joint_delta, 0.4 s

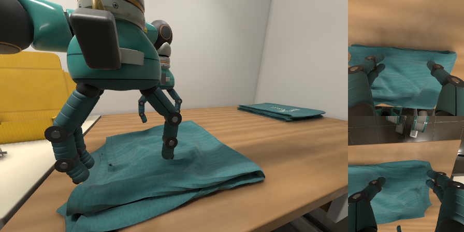R joints 122 31 -82 114 97 -80 -1, 337 60 89, 0 0 -100, -31 95 0, 87, tips 0 -53 146, 12 51 147, -12 52 147. L joints 103 33 -60 69 -101 99 -16, 587 44 76, -1 2 -100, 30 -95 -2, 90, tips 0 54 146, 12 -53 146, -12 -53 146. Torso joints 406. Base. Head 0 15. Camera 192 0 183, 97 0 -26, 0 -100 0

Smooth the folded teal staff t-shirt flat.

R496505498506496502501508t500496500i500504500m500504500 L484527505535503498512505t500502500i500498500m500499500 B500500500
